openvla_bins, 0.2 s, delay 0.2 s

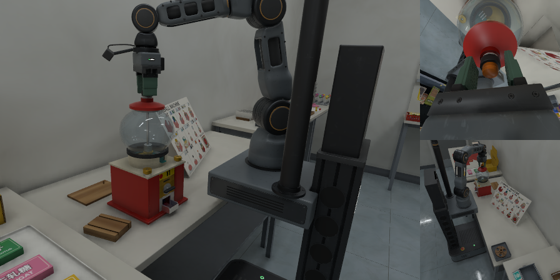R -182 -143 788, -5 96 28, -48 -27 83, 48. Base. Camera 464, 5 -96 -29

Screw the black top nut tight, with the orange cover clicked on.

130 109 123 128 128 128 238 128 128 128
